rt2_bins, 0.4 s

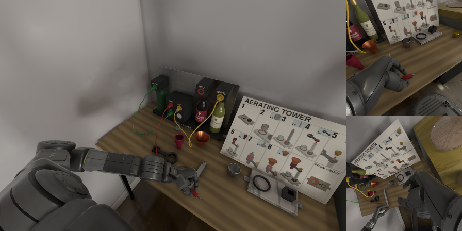R 433 -265 1163, -7 91 -42, 63 -28 -72, 17, tips 15 24 125, 15 70 125, 6 43 74, -10 41 66, -22 39 60. L 306 122 888, -10 -45 -89, -99 15 3, 4, tips 15 -32 124, 16 -59 125, 6 -44 69, -10 -40 60, -21 -40 54. Base. Head 34 40. Camera 62 47 1475, 63 43 -64, 56 -83 0

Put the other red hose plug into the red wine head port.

0 128 128 128 128 128 128 210 128 128 128 128 128 128 128 128 128 128 128 128 128 128 128 151 146 171 117 148 179 253 128 128 128 128 128 128 128 128 125 128 128 127 128 127 126 128 128 128 128 128
